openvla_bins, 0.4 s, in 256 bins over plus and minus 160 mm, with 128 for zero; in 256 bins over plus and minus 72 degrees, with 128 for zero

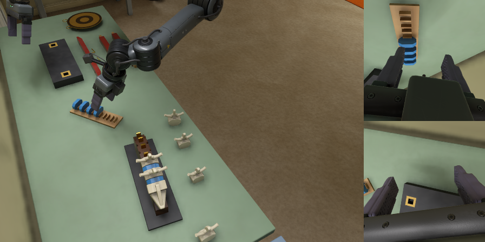R -608 -315 1132, -22 88 41, -76 -42 50, 94. L -263 -66 1009, -41 59 69, -48 50 -72, 64. Base. Camera 809, 0 -69 -72

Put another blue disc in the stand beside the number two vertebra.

128 128 128 128 128 128 255 107 127 173 147 120 126 173 128 128 128
